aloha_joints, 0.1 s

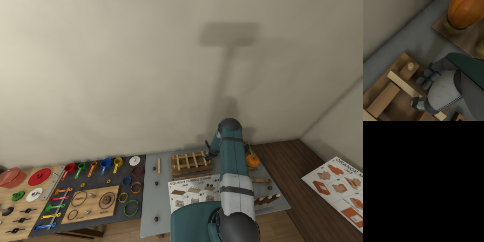R joints 14 71 96 -1 72, 567 -87 73, 16 55 -82, 19 -83 -52, 27, tips 15 26 124, 24 68 125, 6 68 125. Torso joints 936. Base. Camera 23 167 1033, 73 -6 -68, -8 -100 0
[0.241, 1.234, 1.673, -0.016, 1.262, 0.28, 0.015, 0.026, 0.124, 0.024, 0.068, 0.125, 0.006, 0.068, 0.125, 0.936, 0.000, 0.000, 0.000]

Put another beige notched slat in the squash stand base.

[0.238, 1.230, 1.678, -0.017, 1.261, 0.29, 0.015, 0.025, 0.125, 0.024, 0.067, 0.125, 0.006, 0.069, 0.125, 0.936, 0.000, 0.000, 0.000]
